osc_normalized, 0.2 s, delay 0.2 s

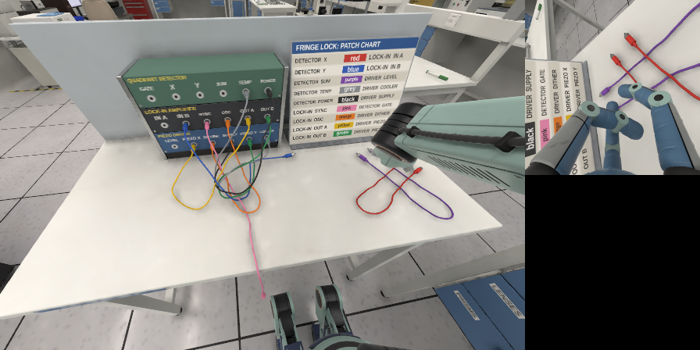R 404 -227 946, 43 -64 -64, -37 52 -77, 26, tips 0 28 103, 15 9 146, -15 9 147. Base. Head -9 49. Camera 96 198 1276, 65 -10 -75, -15 -99 0

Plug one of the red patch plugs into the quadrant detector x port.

[-0.033, -0.113, -0.061, 0.011, -0.004, -0.077, 0.63, 0.000, 0.000, 0.000, 0.000, 0.000, 0.000, 0.000, 0.000, 0.000, 0.000, 0.000, 0.000, 0.000, 0.000]
